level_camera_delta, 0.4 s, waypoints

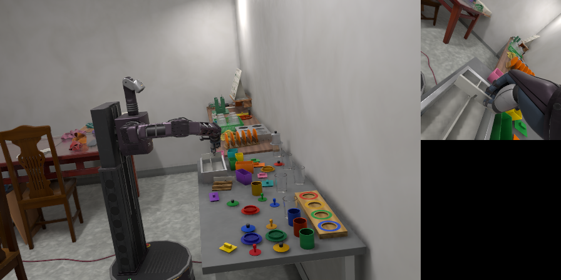R -51 641 2113, -1 100 7, -5 -7 100, 0, tips 13 33 104, 20 45 105, 5 45 105, -9 35 47, -18 35 43. Base. Camera 752, -3 25 97, 99 11 0

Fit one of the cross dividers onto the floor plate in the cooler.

R499502509500500500500t501511496i498495498m500494497r501499501l500500500 B500500500
